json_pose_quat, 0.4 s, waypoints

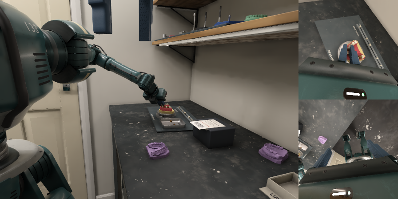R 350 46 374, 0 0 -100, 0 -100 0, 110. L 193 685 80, 13 75 -65, 99 -8 11, 10. Base. Camera 482 -192 340, -37 90 -25, 92 38 1
{"right": {"position": [0.350, 0.046, 0.374], "rotation": [0.000, -1.000, 0.000, -0.001], "gripper": 0.110}, "left": {"position": [0.193, 0.685, 0.080], "rotation": [0.246, -0.653, -0.633, -0.337], "gripper": 0.010}, "base": [0.000, 0.000, 0.000]}

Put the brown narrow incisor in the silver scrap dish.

{"left": {"gripper": 0.005}}
